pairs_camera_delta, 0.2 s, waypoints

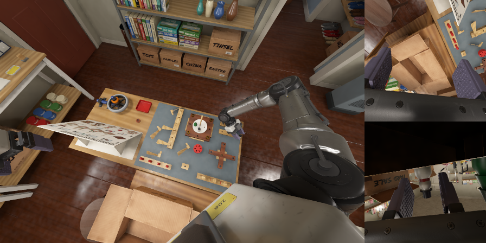R 378 89 807, 61 75 24, 71 -66 26, 40. L -416 91 322, 0 38 93, 82 -53 22, 94. Base. Head -35 68. Camera 834, 0 -38 -93

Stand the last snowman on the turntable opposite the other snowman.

R: position x=+0 y=-1 z=-1 grip=-40 | L: position x=+0 y=+0 z=-1 | base forward=+1 left=+0 turn_left=+0.0 | head pan=+0.7 tilt=-0.2
